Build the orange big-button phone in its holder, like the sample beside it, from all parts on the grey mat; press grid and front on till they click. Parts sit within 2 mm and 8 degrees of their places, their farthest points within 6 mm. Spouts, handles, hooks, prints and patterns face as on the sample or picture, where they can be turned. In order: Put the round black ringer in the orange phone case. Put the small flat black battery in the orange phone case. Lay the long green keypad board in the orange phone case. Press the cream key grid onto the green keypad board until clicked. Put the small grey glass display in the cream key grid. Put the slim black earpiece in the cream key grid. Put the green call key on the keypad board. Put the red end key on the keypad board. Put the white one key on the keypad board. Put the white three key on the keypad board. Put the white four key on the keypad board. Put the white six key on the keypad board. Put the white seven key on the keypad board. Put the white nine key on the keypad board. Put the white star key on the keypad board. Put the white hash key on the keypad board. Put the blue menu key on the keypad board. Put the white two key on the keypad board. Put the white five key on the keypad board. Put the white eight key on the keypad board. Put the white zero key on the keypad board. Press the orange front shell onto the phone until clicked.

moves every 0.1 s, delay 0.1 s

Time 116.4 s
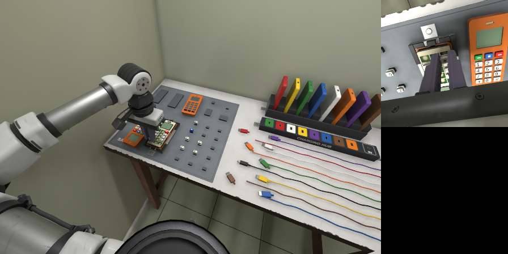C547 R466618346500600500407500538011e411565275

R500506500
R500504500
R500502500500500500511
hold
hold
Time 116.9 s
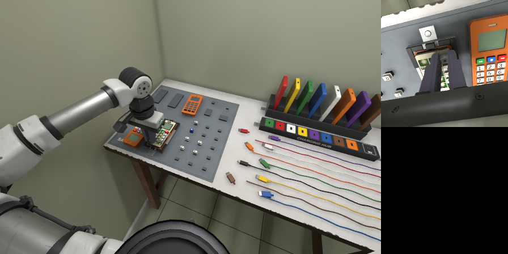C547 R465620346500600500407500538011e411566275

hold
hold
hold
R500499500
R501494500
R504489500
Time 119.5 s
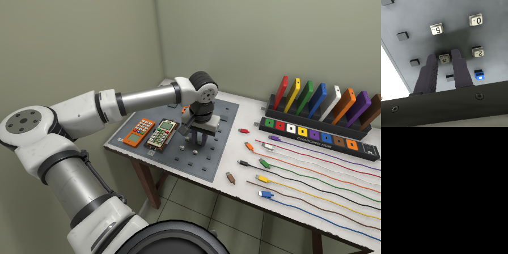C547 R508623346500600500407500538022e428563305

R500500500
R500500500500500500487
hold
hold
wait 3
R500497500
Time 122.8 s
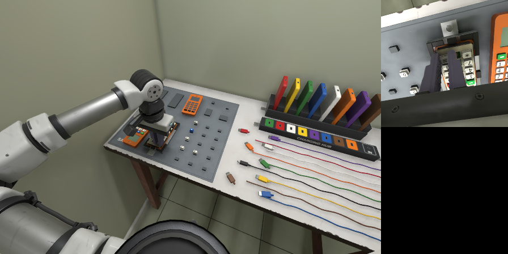C547 R473620343500600500407499538018e412565277

R500499500
R501494500
R504489503
R518489511
R532493521
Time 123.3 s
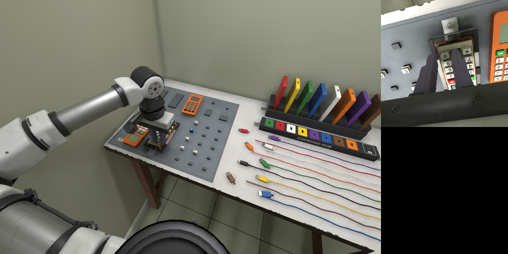C547 R474618344499600500407500538022e413564278

R544497528
R547499530
R546502529500501499500
R541505526
R528508518
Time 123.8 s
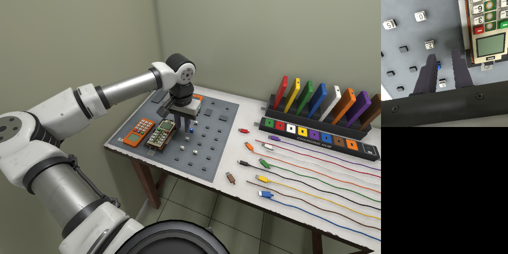C547 R496617358500600499408500538022e424562300

R515510509501500500500
R505507503
hold
R500500500
hold
hold
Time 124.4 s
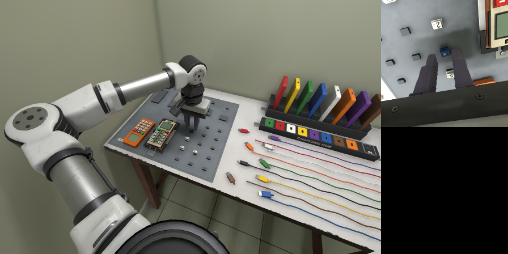C547 R502620361500600500408500539022e430563307

R500504500
R500508500
R500509500499499500500
R500507500
R500504500
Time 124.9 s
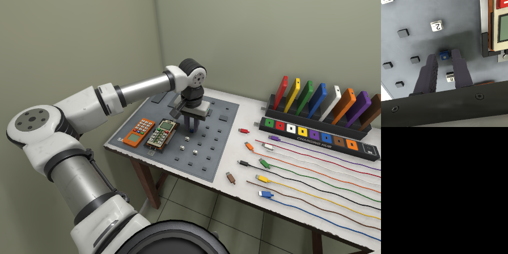C547 R502622361500600500407500538022e430565307

hold
hold
R499500500500500500487
hold
hold
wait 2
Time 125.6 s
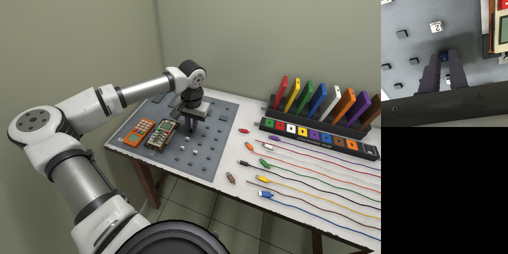C547 R501623361500600499407500538012e430565307

hold
R500497500500500500497
R500491500
R494484500
R484479498
R470481496
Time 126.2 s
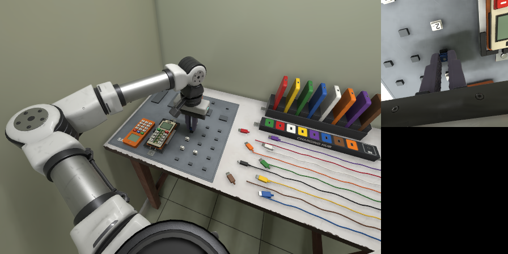C547 R501620361500600499407500538011e430563306

R457489494
R451497494
R453502494
R464504495
R477507497500500501500
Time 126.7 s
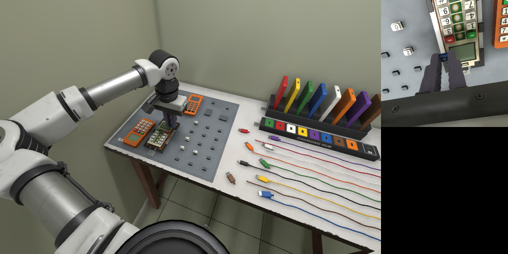C547 R483615359500600499407501538011e420562293

R489507499
hold
hold
hold
R500502500
R499505499
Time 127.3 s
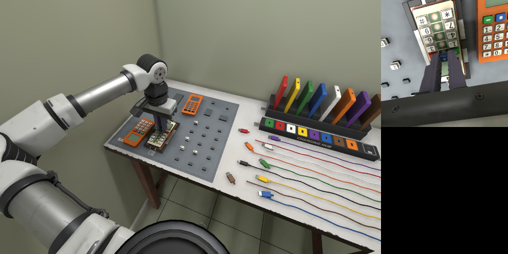C547 R475617358500600499407500538011e418564289

R499506499
R500505500
R501503500
R500502500500500500511
hold
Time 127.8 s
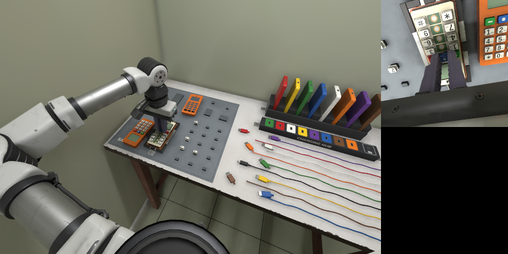C547 R475620358500600500407500538011e417565289

hold
hold
hold
hold
R501499500
R502495499
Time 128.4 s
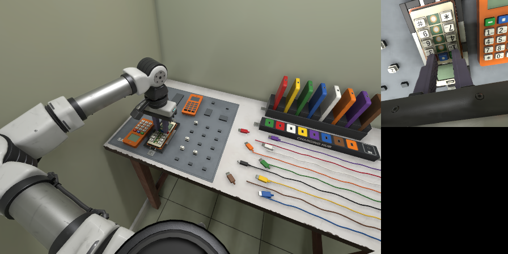C547 R474620358500600500407500538022e417565289

R507490498
R522491494
R539495489
R548500487
R547503487
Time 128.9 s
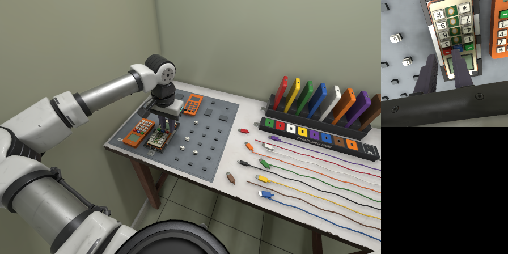C547 R483617355499600500407500538022e420563292

R534508490500500499500
R519510494
R507507498
R502503500
hold
